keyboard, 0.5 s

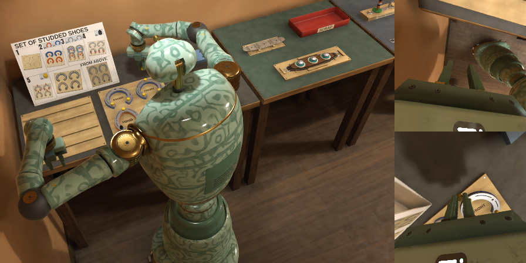R -288 1229 1446, 0 100 1, 99 0 -12, 13. L -546 1178 826, 0 100 0, 92 0 38, 35. Base. Camera 1303, -1 77 64, 100 1 0

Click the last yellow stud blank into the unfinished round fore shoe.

R> a103 f2 s81 x13
